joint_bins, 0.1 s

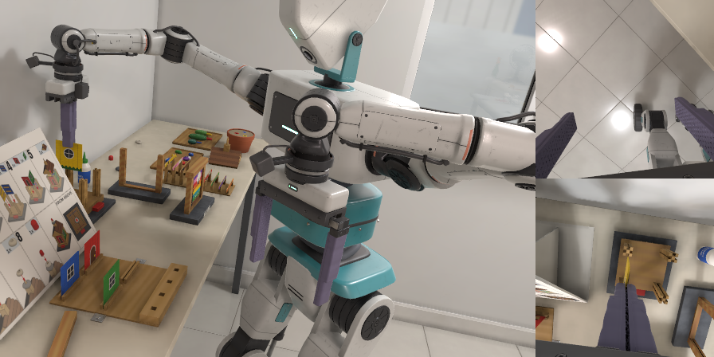R joints 122 64 -123 77 -76 91 53, 481 -485 209, -1 0 -100, -70 -72 0, 1. L joints 139 60 -125 116 -66 89 -123, 380 290 254, 0 0 -100, 14 -99 -1, 128. Torso joints 366. Base. Camera 854 774 675, -60 -71 -37, -80 59 15

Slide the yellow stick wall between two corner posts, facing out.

126 128 128 128 128 126 128 0 128 128 128 128 128 128 128 255 128 128 128 128
